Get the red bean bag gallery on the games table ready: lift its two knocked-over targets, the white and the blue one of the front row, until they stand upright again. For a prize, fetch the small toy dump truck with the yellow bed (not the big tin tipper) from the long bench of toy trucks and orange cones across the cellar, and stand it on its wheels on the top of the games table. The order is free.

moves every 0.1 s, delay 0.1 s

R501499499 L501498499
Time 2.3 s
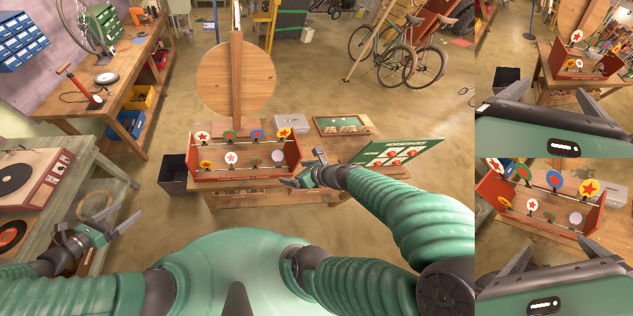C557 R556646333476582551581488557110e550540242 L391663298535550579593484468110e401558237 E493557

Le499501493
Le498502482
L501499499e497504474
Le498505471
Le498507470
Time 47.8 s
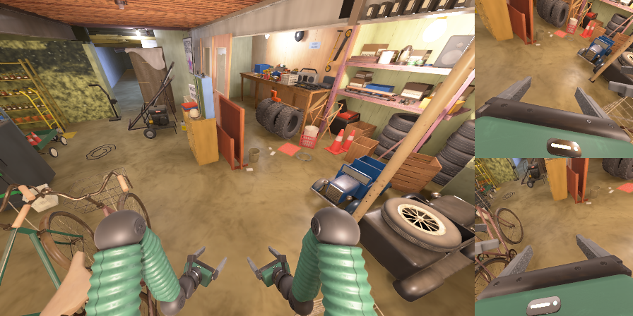C535 R525699341464557574590500543105e555583303 L472699340533558575592499460106e434584300 E500535

B563503503
B559503503
B555502503
B550502502
B544502502
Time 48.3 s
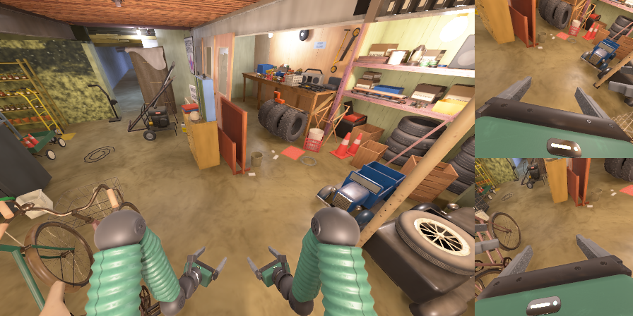C535 R525699340464557574590500543105e555583303 L472699340533558575591499460106e434584300 E500535

B538501502
B531501501
B524501501
B517501501
B510500501
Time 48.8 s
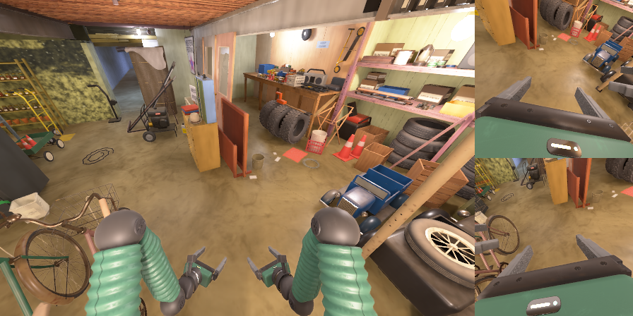C535 R525699340464557574590500543105e555583302 L472699339533558575591499460106e434584300 E500535

hold
B504500498
B510500495
B517500493
B523499491
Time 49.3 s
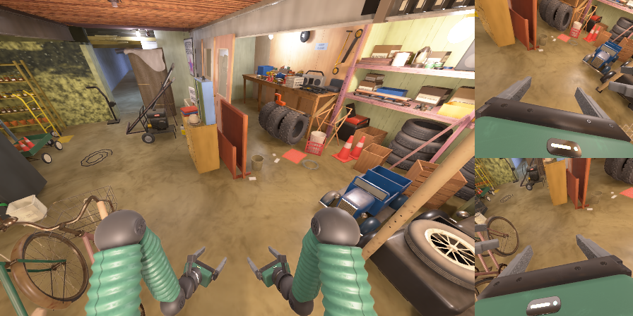C535 R525698342464556574590500543105e555583305 L472698341533557575592500460106e433584302 E500535

B530499489
B536499487
B541499485
B546499483
B550498481
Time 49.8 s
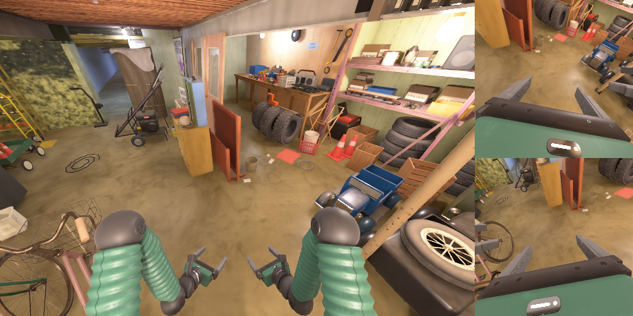C535 R525699341464557574590500543105e556583305 L472699341533557575592500460106e434584302 E500535

B555498479
B559498477
B562498476
B565497475
B568497474
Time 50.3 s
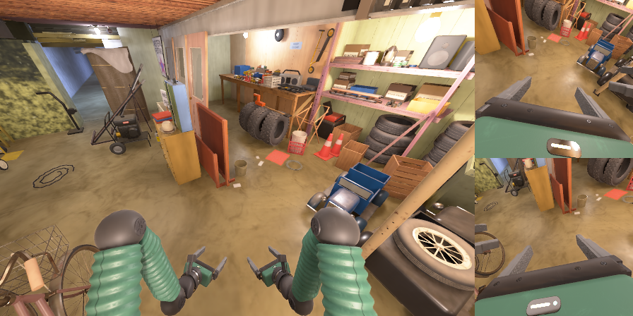C535 R525699341464557574590500543105e556583304 L473699340533557575592499460106e434584301 E500535

B570497473
B571497473
B572497473
B573498473
B573498472
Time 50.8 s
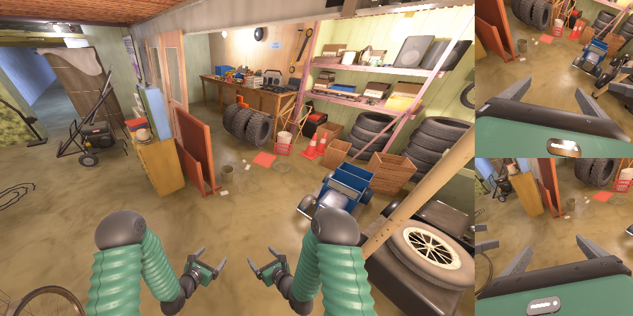C535 R525699341464557574590500543105e555583300 L473699340533558575592499460106e433584296 E500535

B572497472
B570497473
B568497474
B566497475
B563497476
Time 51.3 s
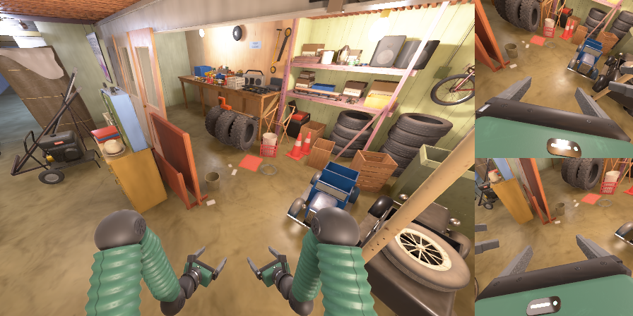C535 R525699341464557574590500543105e556583303 L473699340533558575592499460106e434584301 E500535

B559498478
B555498479
B551499480
B547499482
B542499484
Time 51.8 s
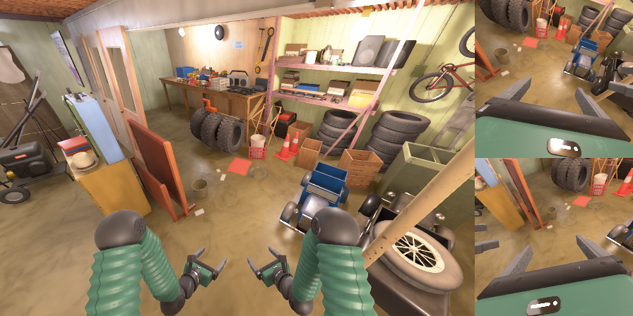C535 R525699340464557574590500543105e555583301 L472699340533558575592500460106e433584297 E500535

B536499486
B530499489
B524499491
B518499493
B512500495
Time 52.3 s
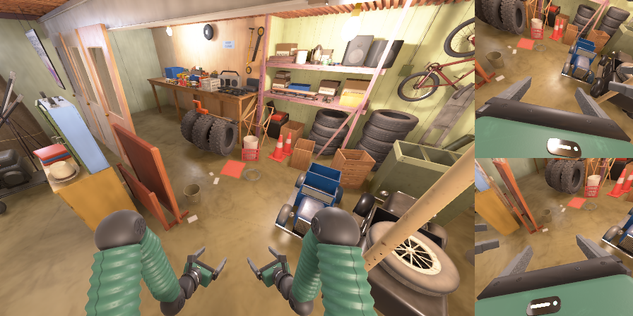C535 R525699340464557574590500543105e555583303 L472699339533558575592499460106e433584300 E500535

B506500498
B503500500
B506499501
B511497502
B517496503
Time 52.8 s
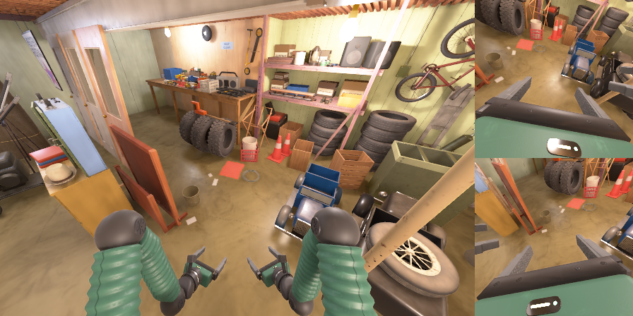C535 R525698341464557574590500543105e556583304 L473698341533557575592500460106e434584302 E500535

B523495503
B529494503
B534492505
B539492506
B544491506
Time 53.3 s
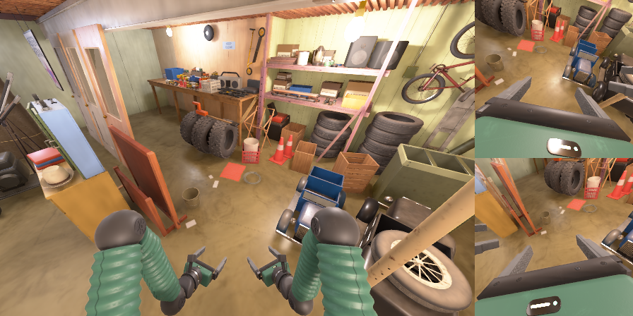C535 R525699341464557574590500543105e556583304 L472699341533557575592499460106e434584302 E500535

B548490506
B552489507
B556488508
B560487508
B563487509
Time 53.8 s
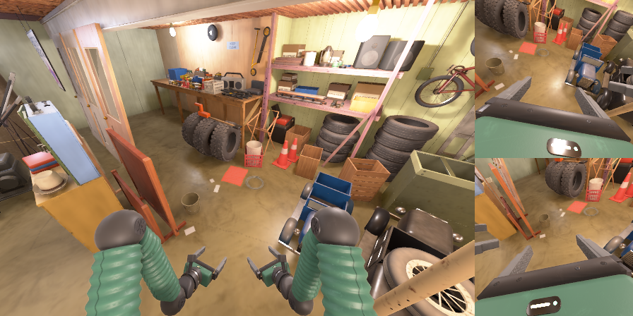C535 R525699341464557574590500543105e556583304 L473699340533557575592499460106e434584302 E500535

B565487509
B567486509
B569486509
B570485510
B571485510
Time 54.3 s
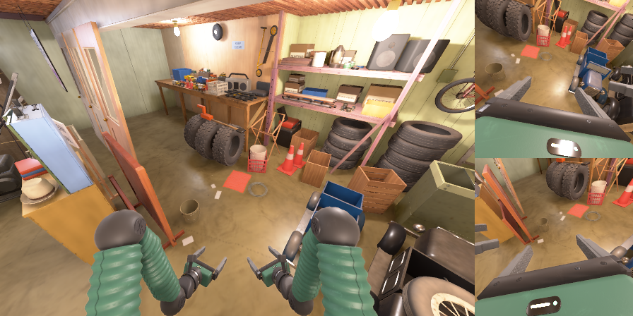C535 R525699341464557574590500543105e555583304 L472699340533557575592500460106e434584301 E500535

B572485510
B572485510
B571485510
B570486509
B569486509
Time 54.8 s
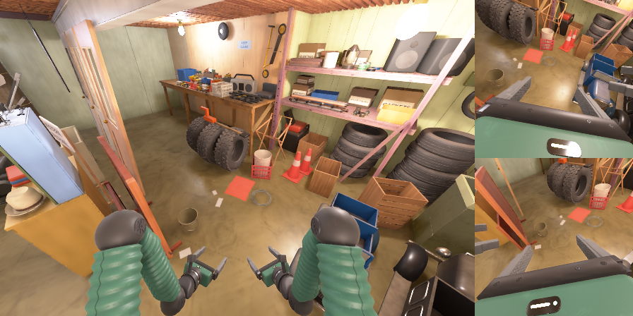C535 R525699341464557574590500543105e555583303 L472699340533558575592500460106e433584301 E500535

B567486509
B564486509
B561487509
B559488508
B555489508
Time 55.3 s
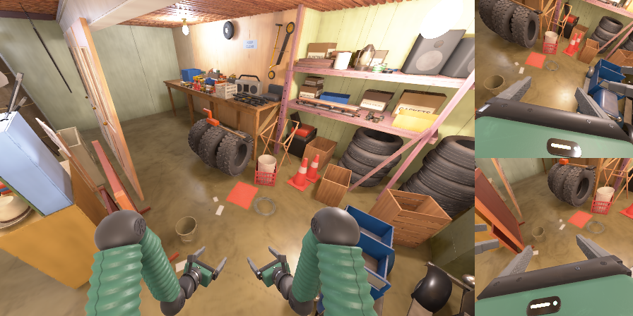C535 R525699341464557574590500543105e555583303 L472699340533558575591500460106e433584301 E500535

B551489507
B547490506
B543491506
B538492506
B532493505
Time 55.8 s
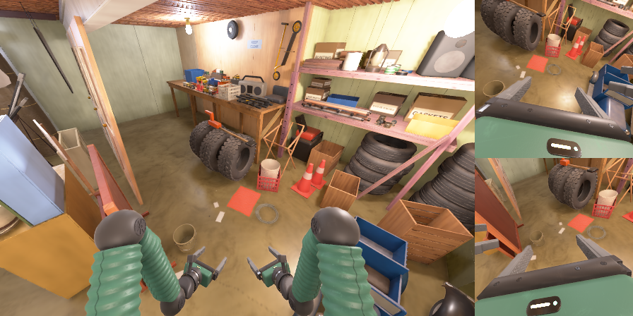C535 R525699340464557574590500543105e555583303 L472699340533558575591500460106e433584300 E500535

B527494503
B522495503
B517497502
B511498501
hold
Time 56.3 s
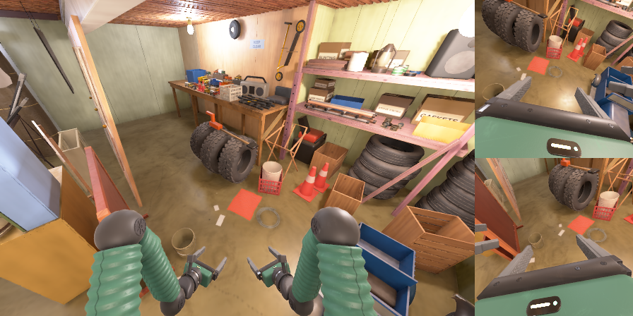C535 R525699340464557574590500543105e555583303 L472699339533558575592500460106e433584300 E500535

hold
hold
hold
hold
hold
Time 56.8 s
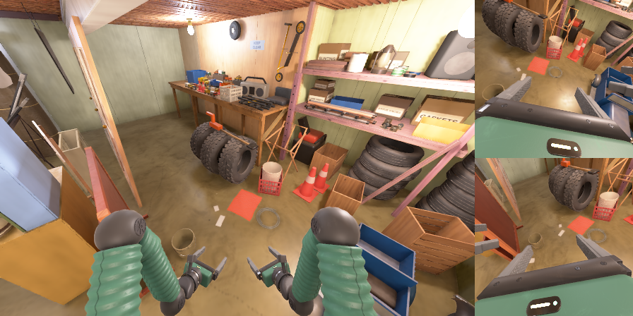C535 R525699341464557574590500543105e555583304 L472699340533557575592500460106e434584301 E500535

hold
B503500501
B508499502
B514498502
B519497503
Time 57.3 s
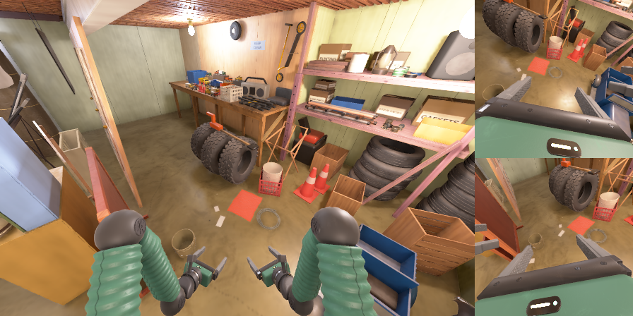C535 R525698342464557574590500543105e556583305 L473698341533557575592500460106e434584303 E500535

B524497505
B528496506
B533495506
B537495507
B542495508
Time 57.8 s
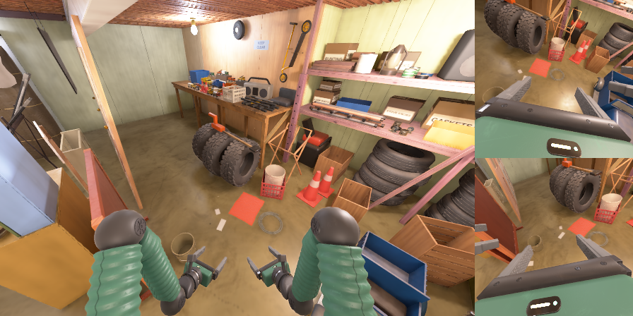C535 R525699341464557574590500543105e555583304 L472699341533557575592500460106e434584302 E500535

B546494509
B550493510
B553493511
B557493511
B560493512
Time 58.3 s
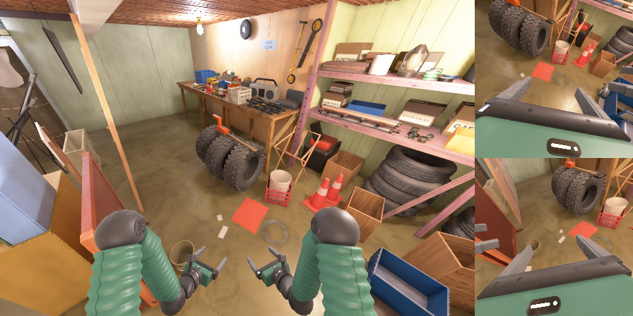C535 R525699341464557574590500543105e555583301 L472699340533557575592500460106e433584299 E500535

B563492513
B565491513
B567491513
B569491513
B571491514
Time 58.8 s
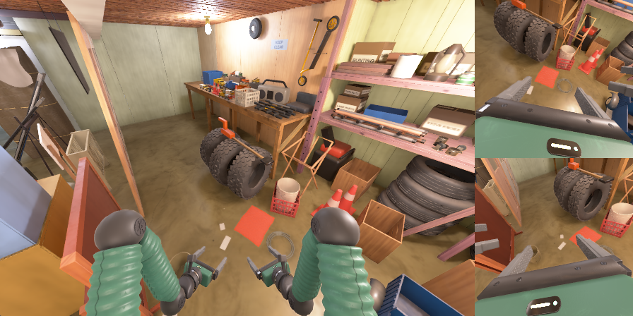C535 R525699341464557574590500543105e555583304 L472699340533557575592500460106e433584301 E500535

B572491514
B573491514
B574491515
B574491515
B573491514
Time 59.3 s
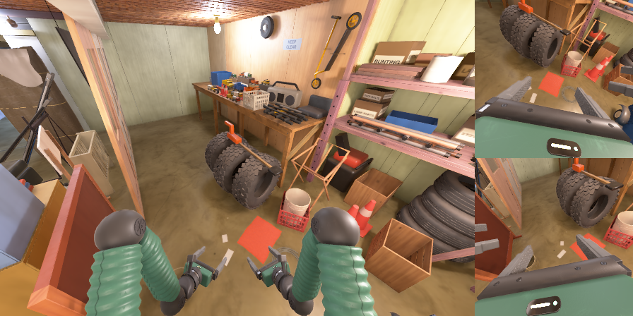C535 R525699341464557574590500543105e555583304 L472699340533558575592500460106e433584301 E500535

B572491514
B571491514
B570491514
B569491514
B567491513
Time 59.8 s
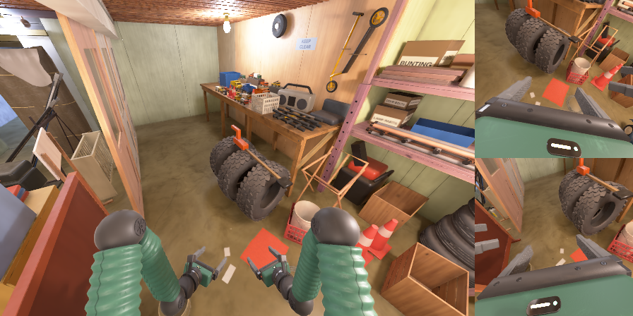C535 R525699341464557574590500543105e555583304 L472699340533558575592500460106e433584301 E500535

B564492513
B561492512
B559492511
B556493511
B552494511
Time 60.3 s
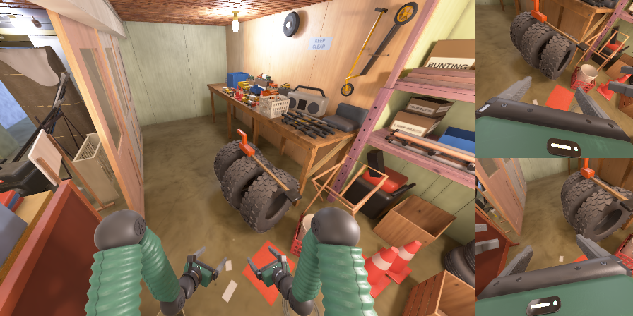C535 R525699341464557574590500543105e555583303 L472699340533558575591500460106e433584301 E500535

B548494510
B544494508
B540494507
B535495507
B530496507
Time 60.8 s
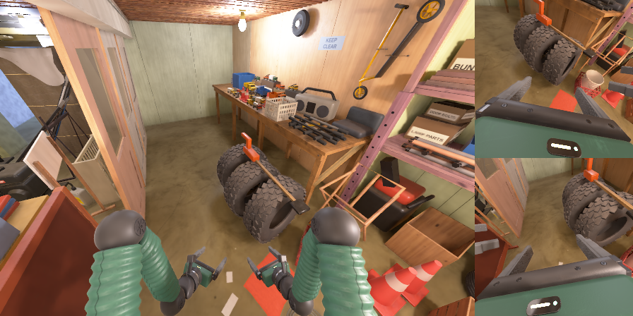C535 R525699340464557574590500543105e555583303 L472699340533558575591499460106e433584300 E500535

B526497505
B521497504
B516498503
B511498502
B507499501
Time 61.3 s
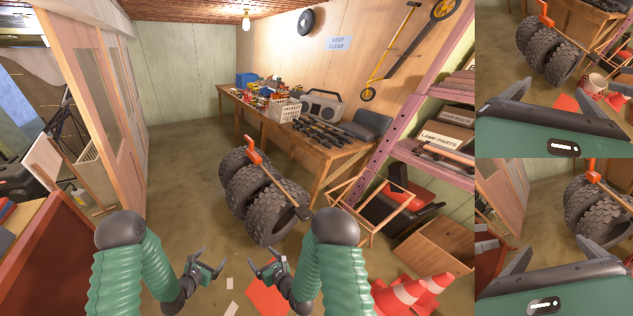C535 R525699340464557574590500543105e555583303 L472699340533558575591499460106e433584300 E500535

B504500502
B507500504
B515499507
B525499512
B534499516
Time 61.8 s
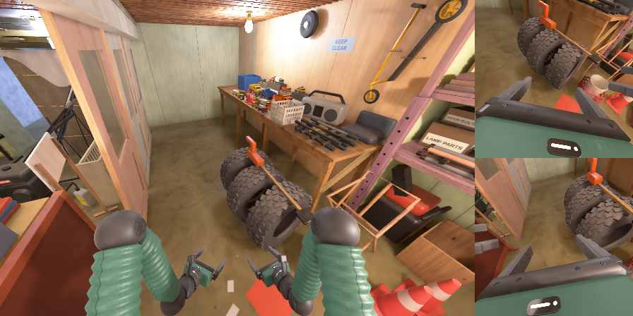C535 R525698342464556574590500543105e555583306 L472698341533557575592500460106e434584304 E500535

B542499520
B548498524
B554498526
B560499529
B564499531
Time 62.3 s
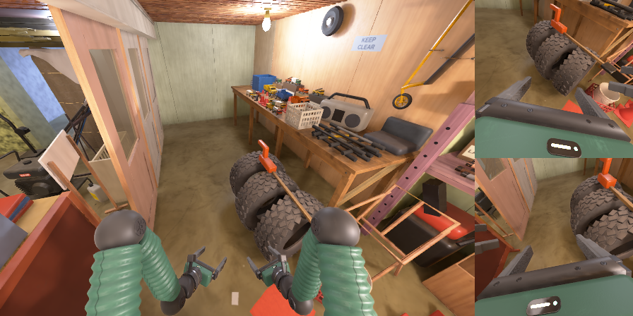C535 R524699342464557574590500543105e555583305 L472699341533557575592500460106e433584302 E500535

B567499532
B569499533
B569499534
B568498533
B567498532
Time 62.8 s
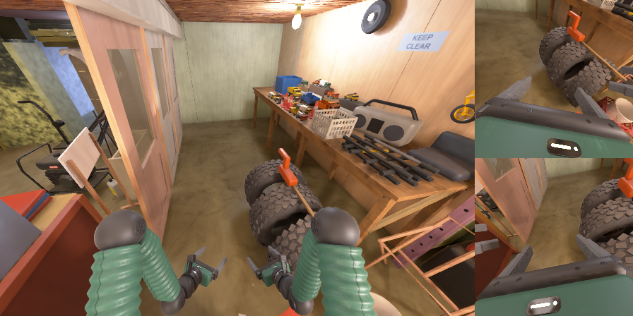C535 R525699341464557574590500543105e555583303 L472699340533558575591500460106e433584300 E500535

B564499531
B560499529
B554499526
B548499523
B541499520
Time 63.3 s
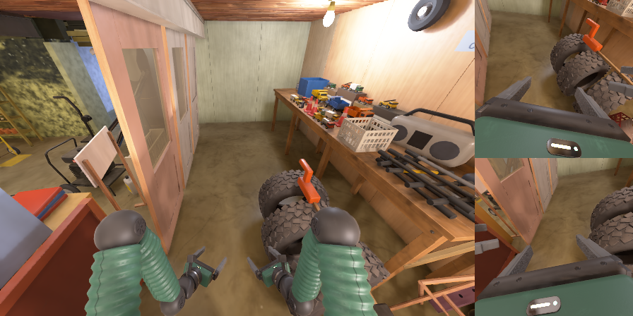C535 R525699340464557574590500543105e555583302 L472699339533558575591499460106e433584299 E500535

B534499516
B525499512
B516499508
B507499504
B504500501
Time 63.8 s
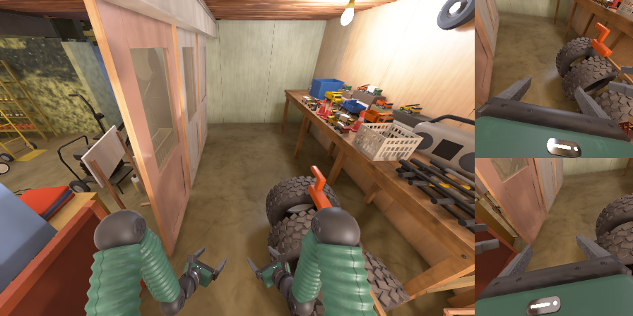C535 R525699340464557574590500543105e556583302 L472699339533558575591499460106e434584299 E500535

B507502499
B513504499
B519506499
B526507499
B532509498
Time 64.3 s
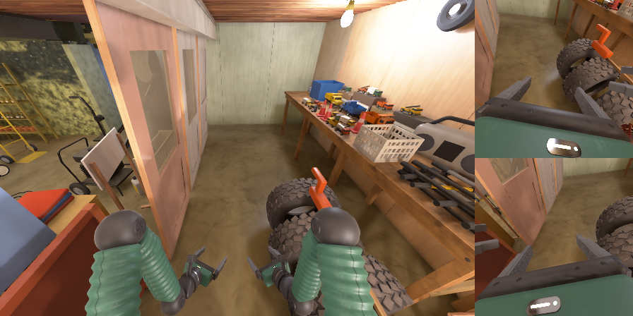C535 R524699342464557574590500543105e555583305 L472699341533557575592500460106e433584302 E500535

B537510498
B542511497
B547512497
B552514497
B556515497
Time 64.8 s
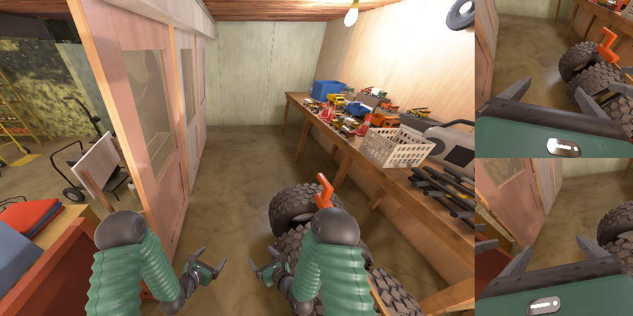C535 R525699342464557574590500543105e555583305 L472699341533557575592500460106e433584302 E500535

B559516497
B562517497
B565518496
B567518496
B568518496
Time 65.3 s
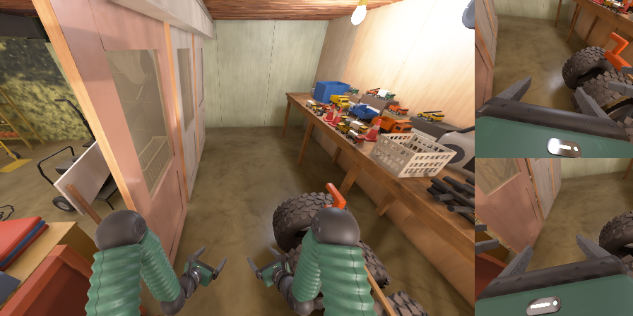C535 R525699341464557574590500543105e556583300 L472699340533557575592500460106e434584298 E500535

B570518496
B570519496
B570519496
B569518496
B568518497
